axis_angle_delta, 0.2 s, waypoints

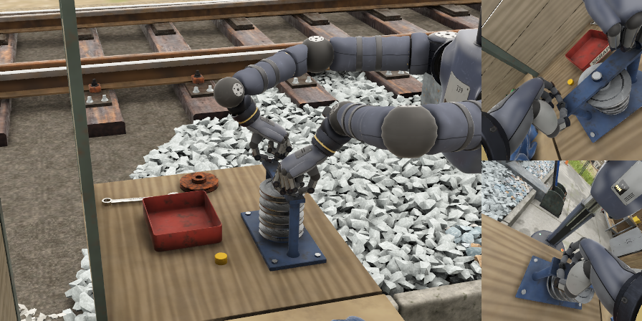R 529 -103 168, -1 0 -100, -100 -1 1, 5, tips 18 32 107, 19 60 108, 6 45 63, -10 43 56, -22 42 51. L 497 86 169, 0 0 -100, -100 -1 0, 5, tips 19 -32 107, 19 -60 108, 6 -45 63, -10 -43 56, -22 -42 51. Base. Camera 715 1505 929, -6 -90 -42, -100 7 -1

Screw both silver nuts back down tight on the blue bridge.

right position: 0.0 0.0 -0.1; rotation: 0.06 -0.18 -0.98 2.5; gripper: 0.0; thumb: 0.1 1.0 -0.5; index: 0.2 -1.2 -0.7; middle: 0.0 0.0 0.0; ring: 0.0 -0.1 0.0; little: 0.0 0.0 0.0
left position: 0.0 0.0 0.0; rotation: 0.00 0.01 -1.00 2.0; gripper: 0.0; thumb: 0.0 -0.9 -0.5; index: 0.1 1.2 -0.7; middle: 0.0 0.0 0.0; ring: 0.0 0.0 0.0; little: 0.0 0.0 0.0
base: 0.0 0.0 0.0
